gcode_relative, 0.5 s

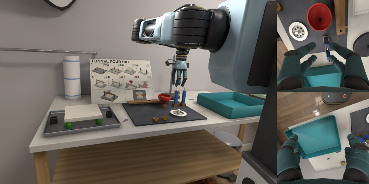R 441 -209 289, 0 0 -100, 0 100 0, 112, tips 19 -66 131, 19 66 131, -19 66 131, -19 -66 131. L 513 119 160, -1 1 -100, 100 9 -1, 32, tips 18 24 131, 19 -24 131, -19 -24 131, -19 24 131. Base. Camera -390 389 338, 96 -4 -26, -3 -100 6

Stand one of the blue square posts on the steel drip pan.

T1 G91 G1 X0.0 Y-1.1 Z-0.2
T2 G91 G1 X26.9 Y-59.0 Z-8.1 A0.0 B-0.1 C8.9 S31.6
